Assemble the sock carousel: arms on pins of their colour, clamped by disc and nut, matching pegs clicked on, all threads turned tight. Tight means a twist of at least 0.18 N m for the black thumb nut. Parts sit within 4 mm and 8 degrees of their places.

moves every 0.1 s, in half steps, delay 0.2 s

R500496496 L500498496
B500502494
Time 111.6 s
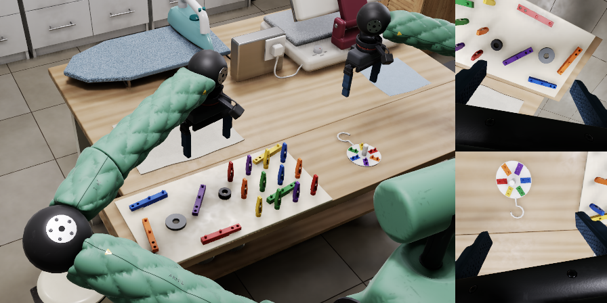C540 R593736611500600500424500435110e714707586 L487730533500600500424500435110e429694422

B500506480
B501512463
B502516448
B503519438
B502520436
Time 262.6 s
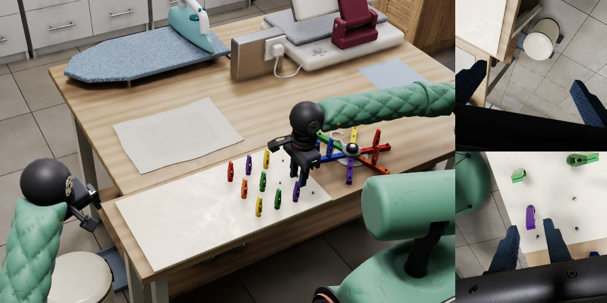C540 R549780556500600500451500587032e670732593 L420729466500591541424526440110e416757345

R502526500
R502512498
hold
hold
R502498500500500500480
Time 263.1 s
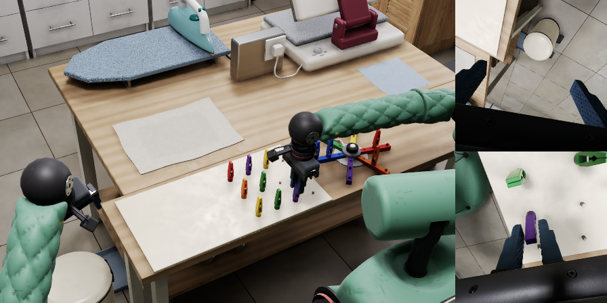C540 R550787556500600500451500587020e670737594 L420729466500591541424526440110e416757345

hold
hold
hold
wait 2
R504474500500498500500
R510450506500492500500e502474496
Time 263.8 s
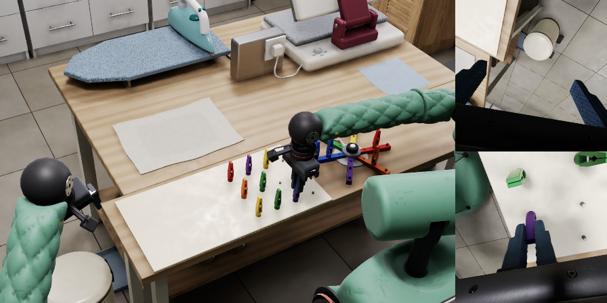C540 R550787556500600500451500587011e670737594 L420729466500591541424526440110e416757345

R539442528500474500500e542476488
R572452551500456500500
R597468568500448500500
R603484576500446500500
R605494578502444500500e602524462
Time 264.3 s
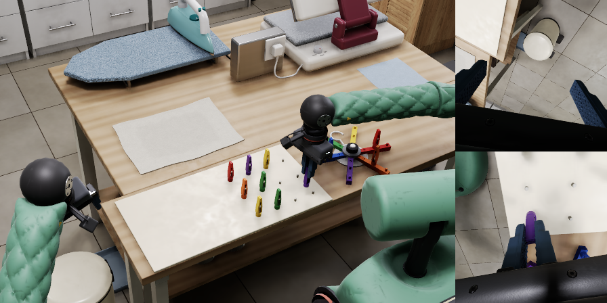C540 R562776566500600500429500571011e685734590 L421729466500591541424526440110e416757345

R603498578502444500500e600516456
R601500574502444498500
R595506570500448498500
R570512551500462500500
R543522530502476500500
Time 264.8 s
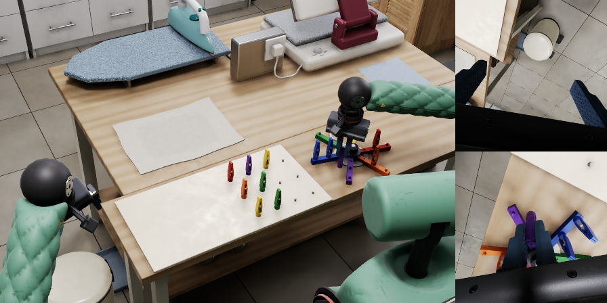C540 R586776584500600500405500532011e708738580 L420729465500591541424526440110e416757345

R521516515502488500500
hold
hold
R502498498
hold
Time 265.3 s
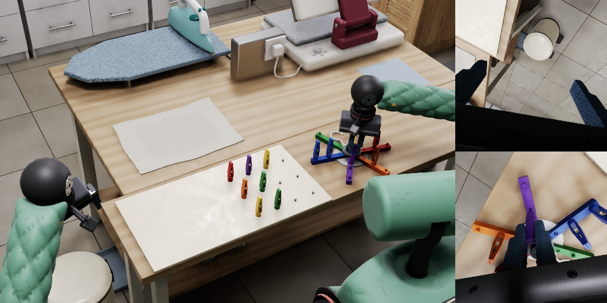C540 R593780590500600501402500518011e718742575 L420729466500591541424526440110e416757345

hold
R502506498
R502514496
R504516498
R504514498
R502512498
